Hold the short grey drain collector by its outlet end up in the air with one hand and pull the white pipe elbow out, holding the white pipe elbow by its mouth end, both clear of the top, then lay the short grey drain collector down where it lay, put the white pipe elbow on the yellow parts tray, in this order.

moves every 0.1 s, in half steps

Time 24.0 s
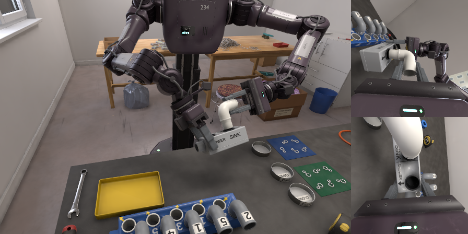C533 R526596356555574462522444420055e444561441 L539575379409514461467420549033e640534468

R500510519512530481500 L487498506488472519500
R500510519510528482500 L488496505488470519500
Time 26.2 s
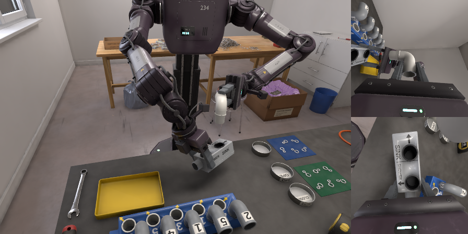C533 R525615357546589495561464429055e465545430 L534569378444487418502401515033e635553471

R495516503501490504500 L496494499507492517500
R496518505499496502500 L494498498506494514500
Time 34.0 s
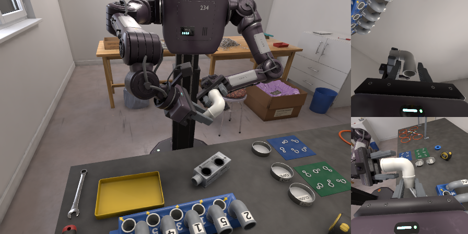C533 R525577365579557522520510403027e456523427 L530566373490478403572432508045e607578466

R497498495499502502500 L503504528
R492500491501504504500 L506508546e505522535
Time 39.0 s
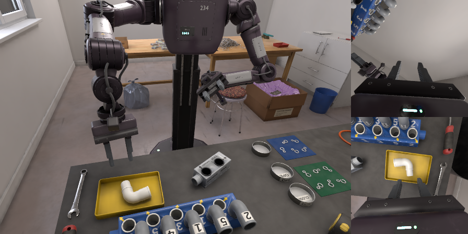C533 R463604349508598482409500459042e437523432 L532570390490478403572431508045e608586481

R501484504
R503494503
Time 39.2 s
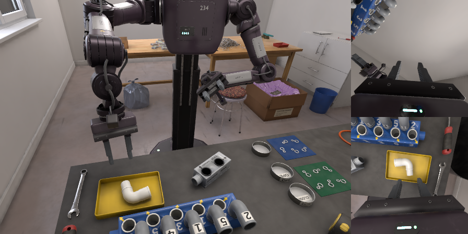C533 R463603349509598482409500459042e437522432 L532570390490478403572431508045e608586481

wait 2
R501498504
hold
R499498502
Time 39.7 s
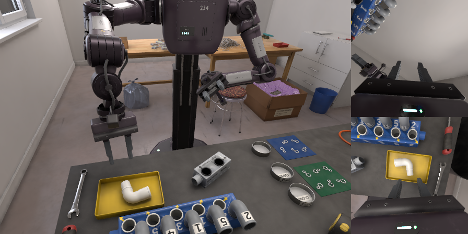C533 R463603349509598482409500459042e437522432 L532570390490478403572431508045e608586481

hold
hold
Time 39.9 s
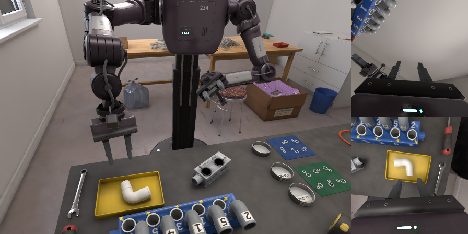C533 R463603349509598482409500459042e437522432 L532570390490478403572431508045e608586481

hold
hold
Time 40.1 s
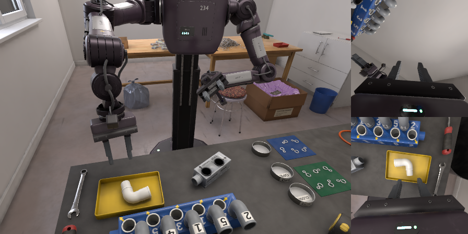C533 R463603349509598482409500459042e437522432 L532570390490478403572431508045e608586481

hold
hold
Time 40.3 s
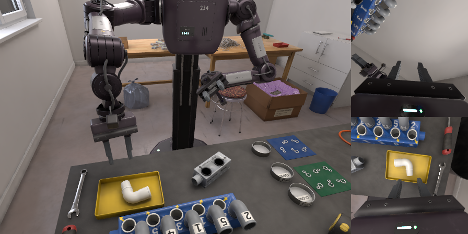C533 R463603349509598482409500459042e437522432 L532570390490478403572431508045e608586481

hold
hold
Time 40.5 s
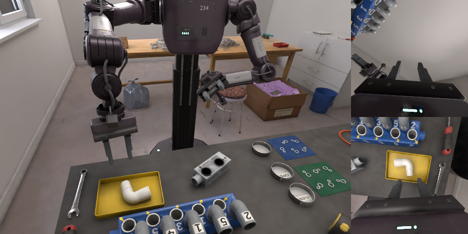C533 R463603349509598482409500459042e437522432 L532570390490478403572431508045e608586481

done
